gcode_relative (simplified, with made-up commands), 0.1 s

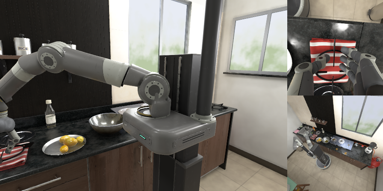R 633 -473 912, 11 0 -99, 99 -1 11, 30, tips 0 -28 176, 30 26 178, 0 25 178, -30 26 178. Base. Camera 429 485 1346, -55 -81 -21, -83 56 1

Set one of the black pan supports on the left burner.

G91 G1 X-0.5 Y0.0 Z-6.9 A0.0 B0.0 C0.0 S30.0
